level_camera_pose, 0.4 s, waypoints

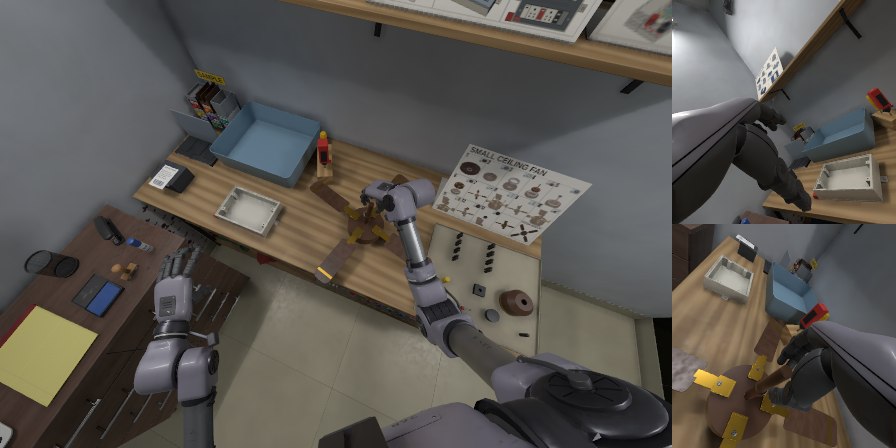R 126 701 382, -2 100 2, -69 -3 72, 34, tips 15 22 124, 23 71 125, 5 72 126, -13 72 122, -33 72 110. L -355 587 128, -10 71 70, 10 71 -70, 96, tips 15 12 123, 26 -105 124, 5 -106 125, -16 -106 122, -40 -102 103. Base. Head -18 66. Camera 915, 0 91 41, 100 0 0
R532675345498600502431497572034t500500500i500500500m500500500r500500500l500500500 L411647282490571570510571430096t500500500i500500500m500500500r500500500l500500500 B500500500 E500500

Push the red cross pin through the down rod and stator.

R532666345498600502431498572034 E501500
